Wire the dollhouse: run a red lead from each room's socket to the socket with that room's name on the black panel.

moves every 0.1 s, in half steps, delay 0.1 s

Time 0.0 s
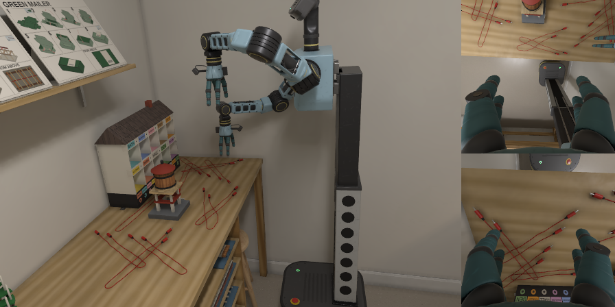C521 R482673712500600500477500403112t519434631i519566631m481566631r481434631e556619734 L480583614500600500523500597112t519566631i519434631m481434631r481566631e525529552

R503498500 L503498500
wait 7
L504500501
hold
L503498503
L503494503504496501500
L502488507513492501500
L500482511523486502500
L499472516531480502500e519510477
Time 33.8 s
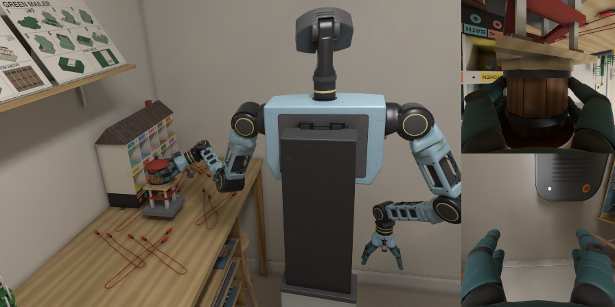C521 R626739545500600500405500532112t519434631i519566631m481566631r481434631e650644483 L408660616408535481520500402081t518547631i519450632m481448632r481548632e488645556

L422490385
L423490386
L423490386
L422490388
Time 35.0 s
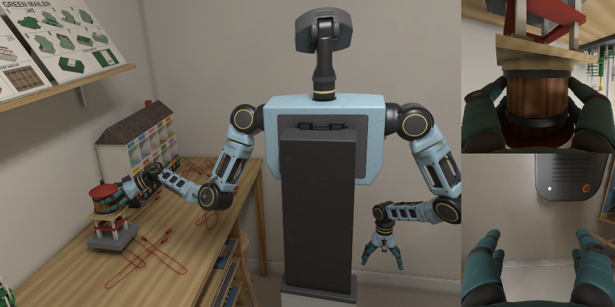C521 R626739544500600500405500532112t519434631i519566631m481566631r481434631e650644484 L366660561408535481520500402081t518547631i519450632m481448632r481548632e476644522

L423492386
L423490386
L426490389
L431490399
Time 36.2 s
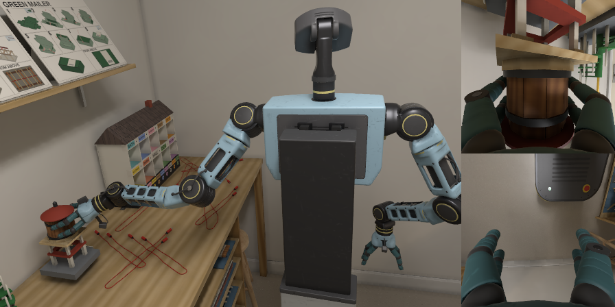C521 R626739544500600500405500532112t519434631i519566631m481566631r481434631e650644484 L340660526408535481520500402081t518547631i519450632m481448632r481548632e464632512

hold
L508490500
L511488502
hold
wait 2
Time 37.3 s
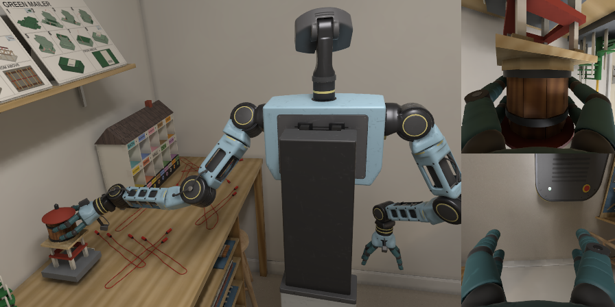C521 R626739544500600500405500532112t519434631i519566631m481566631r481434631e650644484 L341664526408535481521500402081t518547631i519450632m481448632r481548632e464632512

L507516501
L506512500t500471497i501547492m501549492r501452490
Lt500490500i500517501m500517501r500483500
L506500500t500501500i500499500m500499500r500501500
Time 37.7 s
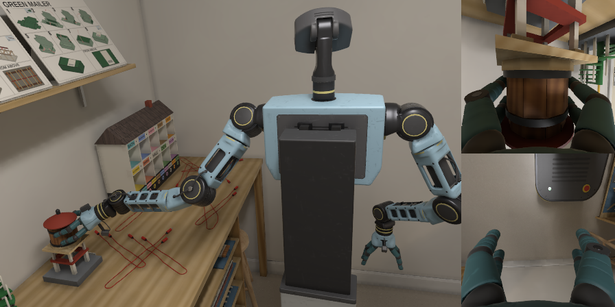C521 R626739544500600500405500532112t519434631i519566631m481566631r481434631e650644484 L340668526408534482520500402081t518547631i519450632m481448632r481549632e464633515

Lt500503500i500497500m500497500r500503500
Lt500505500i500495500m500495500r500504500
Lt500519500i500486500m500487500r500516500
Lt500518499i500486499r500518499
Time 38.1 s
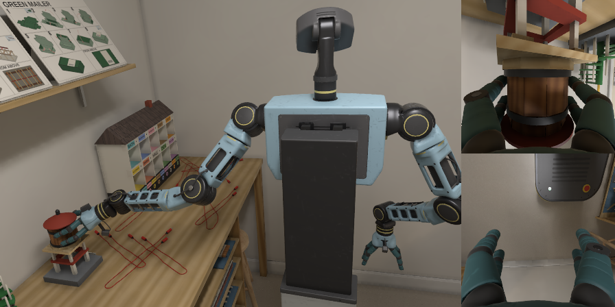C521 R627739544500600500405500532112t519434631i519566631m481566631r481434631e650644484 L341668526408534482519500402090t518552631i519446632m481444632r481553631e464633515

Lt500512499i500490499m500492499r500512499
Lt500502499i500497499r500503499
Lt500499500
hold
hold
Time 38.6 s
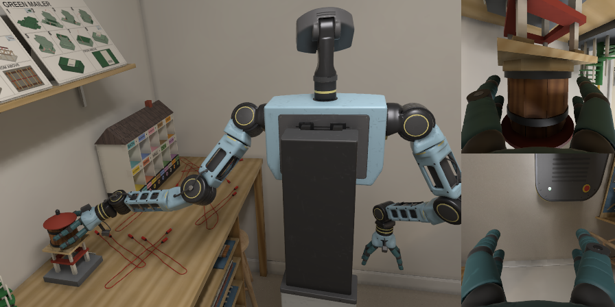C521 R626739544500600500405500532112t519434631i519566631m481566631r481434631e650644484 L341668527408534482520500402112t518566631i519434631m481434631r481566631e463633516

hold
hold
L500500497
hold
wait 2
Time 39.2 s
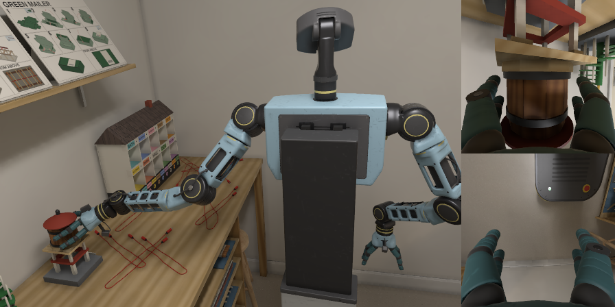C521 R626739544500600500405500532112t519434631i519566631m481566631r481434631e650644484 L341669526408534482519500402112t518566631i519434631m481434631r481566631e463633516

L517492502501498499500
L533484506501498496500
L554472510501500493500
L568462512501500490500
L575454513502500489500
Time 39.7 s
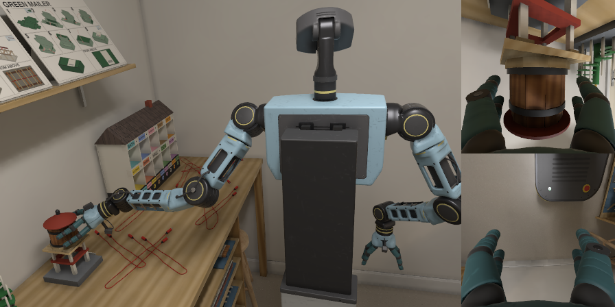C521 R626739544500600500405500532112t519434631i519566631m481566631r481434631e650644484 L345667527409536481520500402112t518566631i519434631m481434631r481566631e466634512

L574448515502500489500
L571444515502500489500e534498452
L570440514502500489500
L567436514502500486500
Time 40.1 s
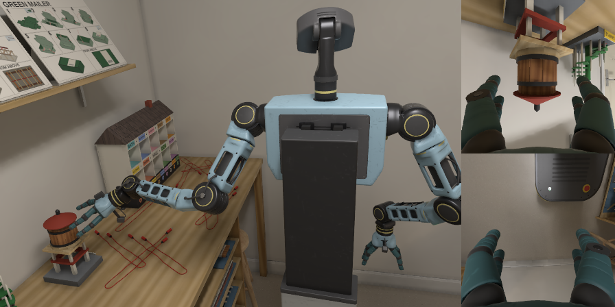C521 R627739544500600500405500532112t519434631i519566631m481566631r481434631e650644484 L357659530411542482520500402112t518566631i519434631m481434631r481566631e474636504

L561432511502500486500t500494500i500506500m500507500r500494500
L547424506502500489500t500487500i500512500m500513500r500488500
L533418500r500488500
L518420498t500488500i500511500m500512500r500489500
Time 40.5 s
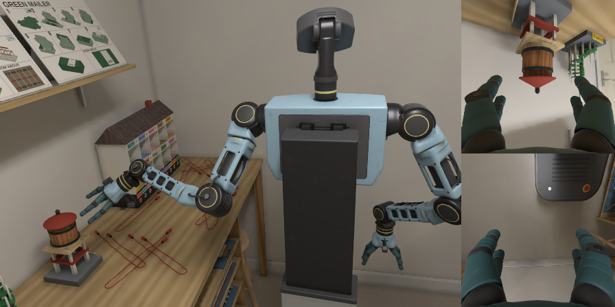C521 R627739544500600500405500532112t519434631i519566631m481566631r481434631e650644484 L367648531414549482520500402105t518561631i519439632m481439631r481561631e476634499

L510428498t500488499i500510500m500512500r500489500
L506444500t500488494i500511498m500512495r500488497
L504460498t500487488i500511494m500512490r500489493
L503476500t500483483i500511488m500516484r500487486
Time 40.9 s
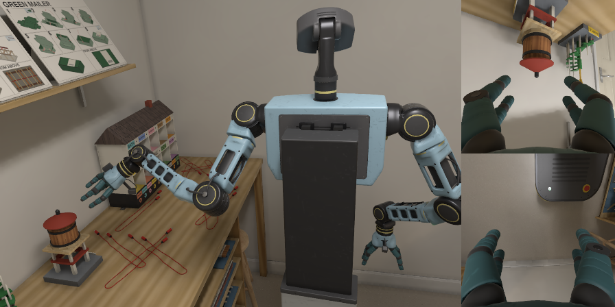C521 R626739544500600500405500532112t519434631i519566631m481566631r481434631e650644484 L369636531415550483520500402077t518545630i519452631m481454631r481548631e474631497

L501488499t500486485i500516482m500515484r500484483
Lt500490489i500514484m500512487r500486485
Lt500492494i500511488m500509491r500490489
Lt500491497i500509493m500508495r500492494
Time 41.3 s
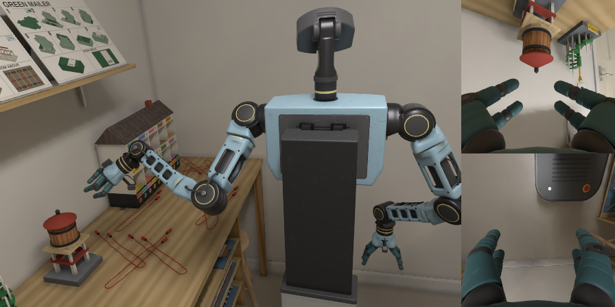C521 R627739544500600500405500532112t519434631i519566631m481566631r481434631e650644484 L369634531415550482520500402043t518527612i519469616m481471614r481531616e473631497

Lt500491499i500508496m500509497r500492497
Lt500495500i500509498m500508499r500491499
Lt500497500i500505499r500497499
Lt500498499i500503498m500502498r500497498 B500501500
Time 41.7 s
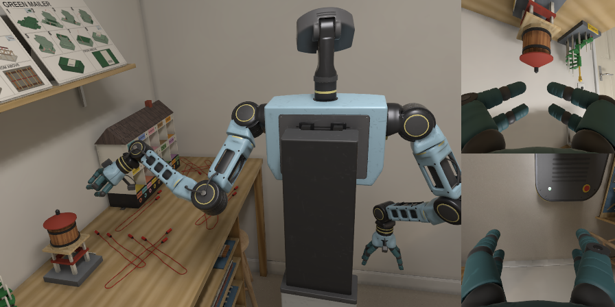C521 R627739544500600500405500532112t519434631i519566631m481566631r481434631e650644484 L369634531415550482520500402024t519518609i519478610m481480609r481521610e473631497

Lt500494496i500507495m500507495r500492495 B499509502
Lt500499500i500502500m500501500r500497500 B497522506
Lt500501501r500499501 B495536510
B494543512
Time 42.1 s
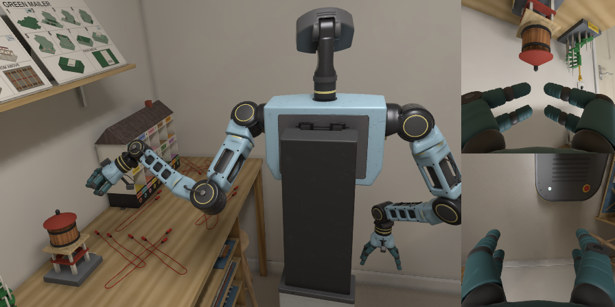C521 R624739545499600500405499531112t519434631i519566631m481566631r481434631e647644485 L367632530415549482521500402014t519514607i519484607m481485607r481515607e470631497

B494543512
B495535510
B497520506
hold
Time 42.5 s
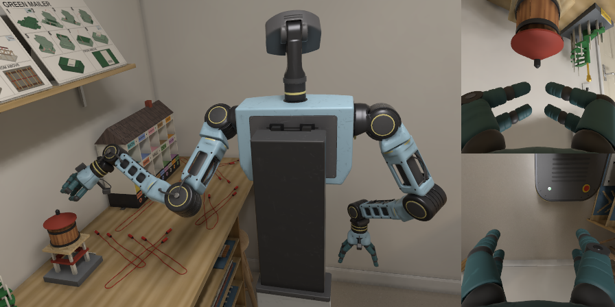C521 R603738551501600500404501528112t519434631i519566631m481566631r481434631e631644491 L346635528416550479524500403018t519517609i519483609m481484609r481517609e453631497

hold
hold
hold
hold
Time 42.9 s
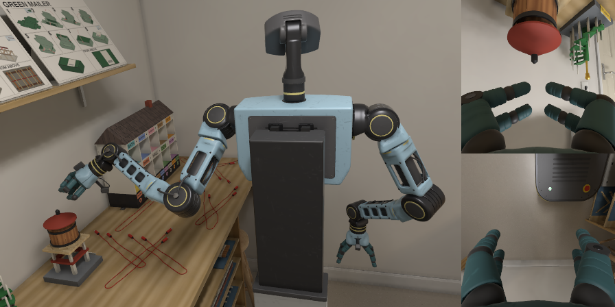C521 R604739550500600500404500528112t519434631i519566631m481566631r481434631e629644491 L348632526416549479524500403018t519517609i519483609m481484609r481517609e452631496

hold
hold
hold
L507492501t500499500i500501500m500501500r500499500
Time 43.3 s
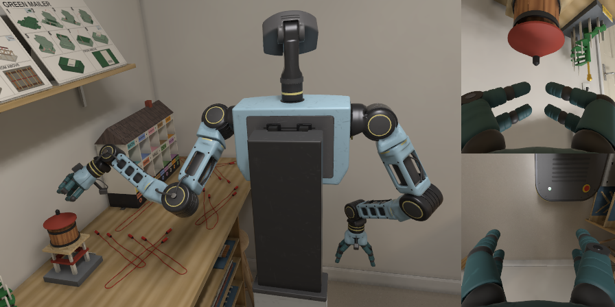C521 R602739551500600500404500528112t519434631i519566631m481566631r481434631e629644491 L346634527416550479524500403018t519517609i519483609m481484609r481517609e452631497

L505476513500502497500t500495500i500505500m500505500r500495500
L504458528501506493500
L509442558504510487500t500495500i500505500m500505500r500495500
L515440586504512481500t500495500i500505500m500505500r500495500
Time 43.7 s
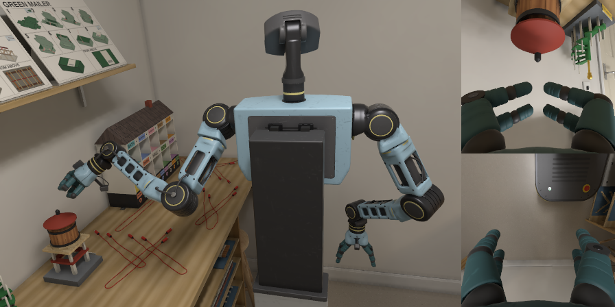C521 R603739551500600500404500528112t519434631i519566631m481566631r481434631e629644491 L347631529416551480523500403011t519513609i519486609m481487609r481514609e450630497

L522458611504514479500t500495500i500505500m500505500r500495500
L523484627504514479500t500495500i500505500m500505500r500495500
L523518627502514480500t500495500i500505500m500505500r500495500
L522542622502514483500i500505500m500504500r500495500
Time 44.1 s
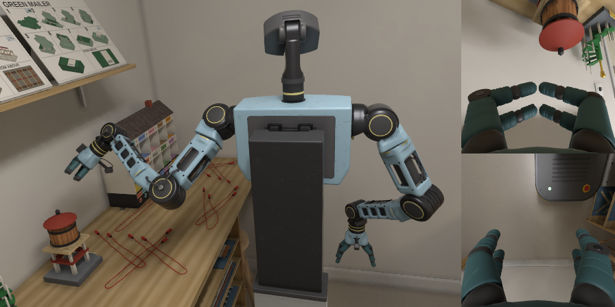C521 R603739551500600500404500528112t519434631i519566631m481566631r481434631e629644491 L350624545421560487516500401000t519508609i519491609m481492609r481509609e440626504

L522562617502512483500t500496497i500507496m500506496r500494496
L522574608502512486500t500498498i500504498m500503498r500497498
L520586601502510486500m500503498
L520594593502510486500t500498499
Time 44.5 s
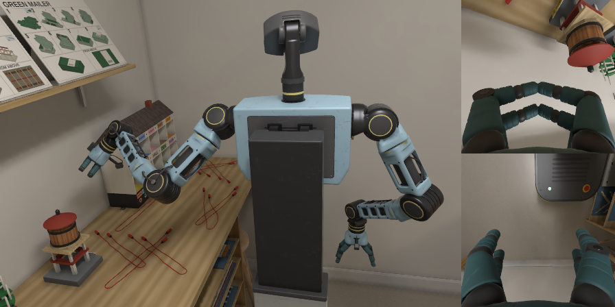C521 R603739551500600500404500528112t519434631i519566631m481566631r481434631e629644491 L353633565427568493509499400000t519505609i519494609m481494609r481506609e435626513

L520600587502510486500i500502498
L517606582501510487500t500498499m500502498
L515612575502510489500r500498498
L515616569502510489500t500499498i500502498
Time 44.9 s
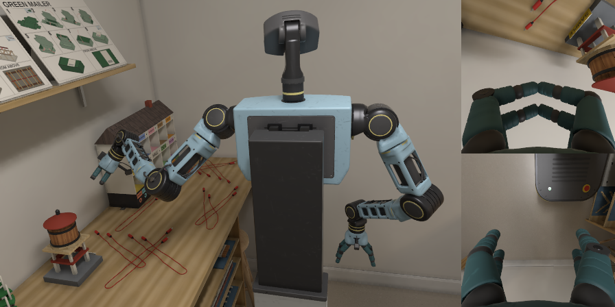C521 R603739551500600500404500528112t519434631i519566631m481566631r481434631e629644491 L356649580432573496504499400000t519506609i519493609m481494609r481506609e435629521

L515618563502510489500
L514622558502508489500
L513624551501508490500t500499499
L510626545501508490500
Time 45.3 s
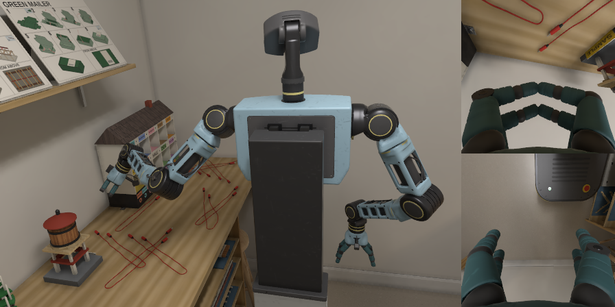C521 R603739551500600500404500528112t519434631i519566631m481566631r481434631e629644491 L357669592436577500500499400000t519506609i519493609m481494609r481507609e435631529

L510616537501508490500i500501498
L506604528501506490500r500498498
L508580518501506493500m500501498
L506556511i500501499r500499498
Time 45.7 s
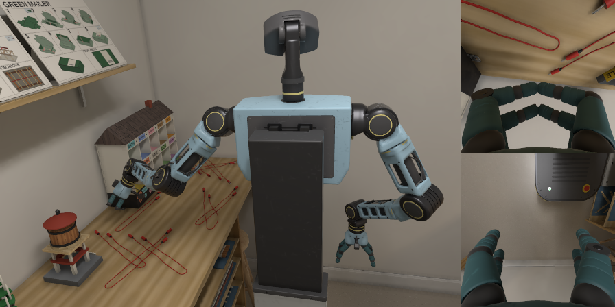C521 R603739551500600500404500528112t519434631i519566631m481566631r481434631e629644491 L359689599441581502496499400000t519506609i519493608m481494609r481507609e437633537

L504532504
Lr500499499
hold
Li500502499
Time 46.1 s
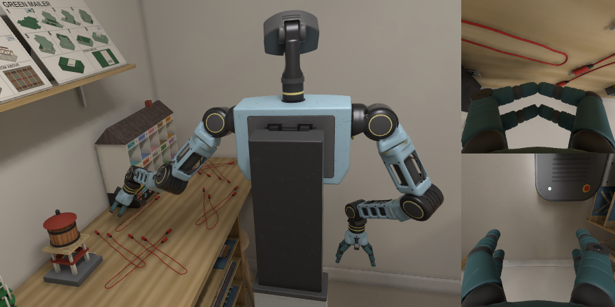C521 R603739551500600500404500528112t519434631i519566631m481566631r481434631e629644491 L359697601442581503494500400000t519506608i519493608m481494608r481507608e438633541

hold
hold
L501516499
L503534497
L503550497501500499500r500498499
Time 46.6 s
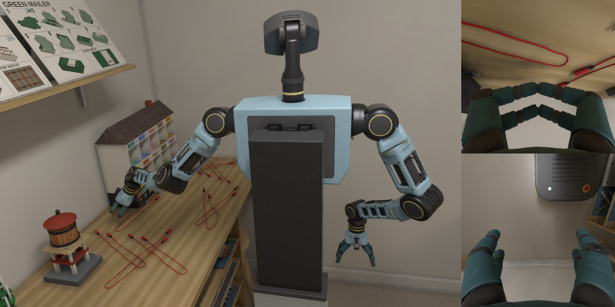C521 R603739551500600500404500528112t519434631i519566631m481566631r481434631e629644491 L359698601442582503494500400000t519506608i519493608m481494608r481507608e438633541

L503552497
L504548498
L503538497
L503526497
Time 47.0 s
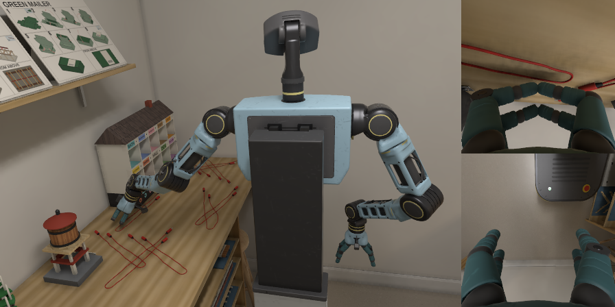C521 R603739551500600500404500528112t519434631i519566631m481566631r481434631e629644491 L359707601443582503494500400000t519506608i519493608m481494608r481507608e439634546

L501516499
hold
hold
Lt500493495i500510492m500511492r500489492
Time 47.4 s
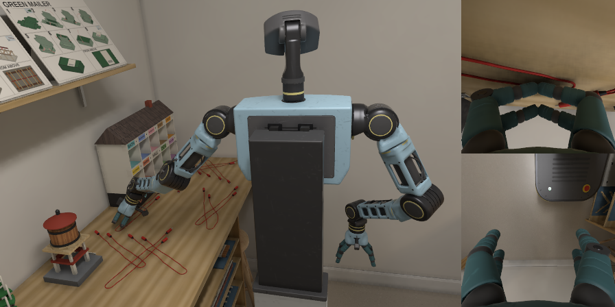C521 R603739551500600500404500528112t519434631i519566631m481566631r481434631e629644491 L359709601443582504494500400000t519506608i519493608m481494608r481507608e439633548

Lt500488489i500518482m500518482r500482482
Lt500485485i500522476m500522476r500479476
Lt500486487i500521478m500521477r500479477
L511500497i500520479m500520478
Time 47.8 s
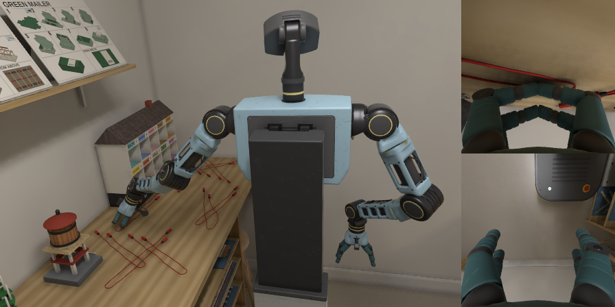C521 R603739551500600500404500528112t519434631i519566631m481566631r481434631e629644491 L359710601443582504494500400000t519504606i519495606m481496607r481505607e440633548

L530500498t500486488m500520479r500479478
L554500498
L578500499i500521479
L593500497m500521478
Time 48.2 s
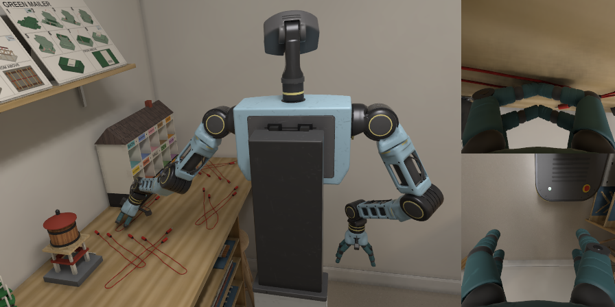C521 R603739551500600500404500528112t519434631i519566631m481566631r481434631e629644491 L364710601443582504494500400000t519504606i519495606m481496607r481505607e441635545

L602500497
L605500497
L605500497r500479477
L605500494
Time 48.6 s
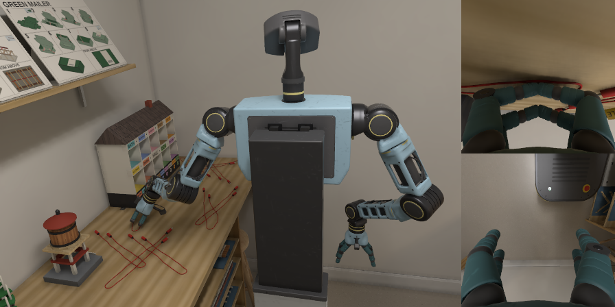C521 R603739551500600500404500528112t519434631i519566631m481566631r481434631e629644491 L381710601443582504494500400000t519504607i519495607m481496607r481505608e447641536

L604500491
L603500487
L603500481
L601500477
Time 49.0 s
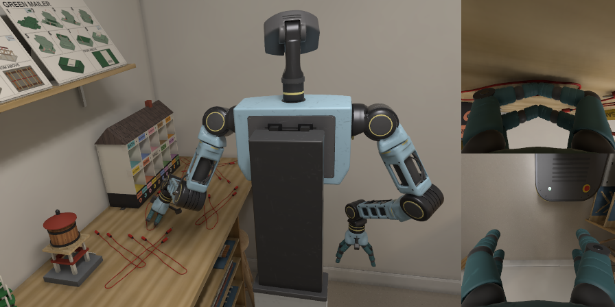C521 R603739551500600500404500528112t519434631i519566631m481566631r481434631e629644491 L397709600443582504494501400000t519504607i519495607m481496607r481505608e454645529

L601500472
L598500463e537506449
L593500453
L586500444
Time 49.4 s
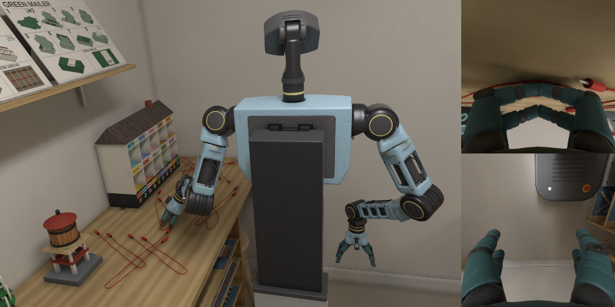C521 R603739551500600500404500528112t519434631i519566631m481566631r481434631e629644491 L414709595443582504494501400000t519504607i519495607m481496607r481505608e461647522

L580500435
L574500427
L567500420
L559500420
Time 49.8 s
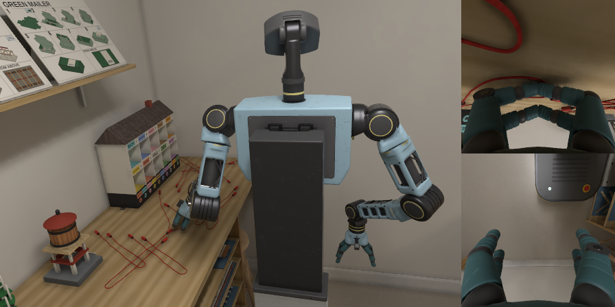C521 R603739551500600500404500528112t519434631i519566631m481566631r481434631e629644491 L427709585443582504494501400000t519504607i519495607m481496607r481505608e467646511

L547500424
L536500435
L527500451
L518492470
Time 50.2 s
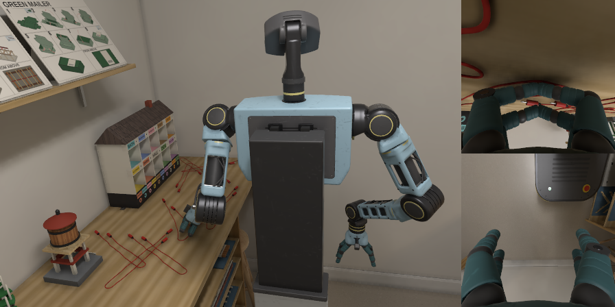C521 R603739551500600500404500528112t519434631i519566631m481566631r481434631e629644491 L435709573443582504494501400000t519504607i519495607m481496607r481505608e472642499

L508478483t500487490i500518482m500518482r500481481
L503460494t500490492i500515486m500515486r500484485
L500444497t500489492i500516486m500516486
L499444499t500488490i500518483m500518483r500482482
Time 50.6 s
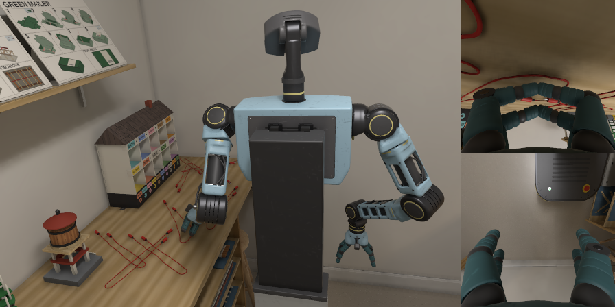C521 R603739551500600500404500528112t519434631i519566631m481566631r481434631e629644491 L437705570443582504494500400000t519504607i519495607m481496608r481505608e474639495

L499462499t500486488i500520480m500520480r500480479
Lt500485486i500521477m500521477r500479477
hold
Lt500488489i500518481m500518481r500482481
